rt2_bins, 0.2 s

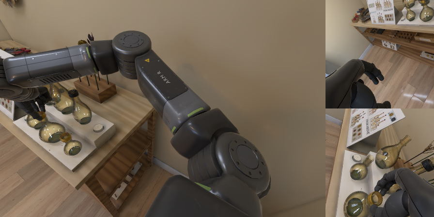R 622 -136 963, 0 0 -100, 89 -45 0, 26, tips 15 27 124, 24 69 125, 7 67 125, -10 42 59, -22 41 53. L 422 362 1077, 0 -1 -100, -92 38 0, 44, tips 15 -17 124, 24 -77 125, 6 -76 125, -10 -40 66, -21 -39 59. Base. Head -57 40. Camera 83 -70 1335, 36 -65 -67, -84 -54 8

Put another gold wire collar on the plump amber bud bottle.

0 128 128 121 128 128 130 223 127 125 129 128 129 128 128 129 129 128 128 128 128 128 128 128 128 128 128 128 128 138 128 128 128 128 128 128 128 128 128 128 128 128 128 128 128 128 128 128 128 128
